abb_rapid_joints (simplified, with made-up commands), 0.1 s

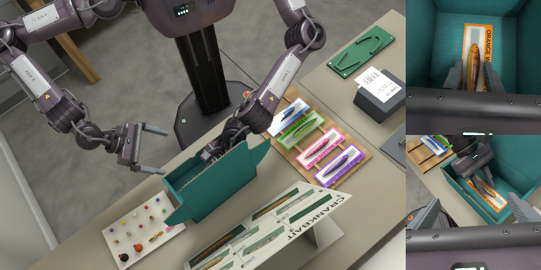R joints 38 93 -51 117 -36 30 -124, 449 -251 167, 29 73 -61, 93 -37 0, 110. L joints 55 8 -69 72 -52 -22 -127, 528 -158 22, 19 -57 -80, -96 -28 -3, 33. Torso joints 761. Base. Camera 924 -131 1067, -47 1 -88, 34 92 -17
T_ROB_R: MoveAbsJ [38.1,92.8,-51.3,116.8,-35.9,30.0,-123.8], v10, fine, tool0;
T_ROB_R: g_MoveTo 110.0;
T_ROB_L: MoveAbsJ [54.5,8.5,-69.2,72.0,-52.4,-22.1,-127.3], v10, fine, tool0;
T_ROB_L: g_MoveTo 33.4;
Set_torso [760.6];
Set_base [0.0,0.0,0.0];

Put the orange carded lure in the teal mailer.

T_ROB_L: g_MoveTo 44.3;
Set_base [0.0,-0.1,0.0];
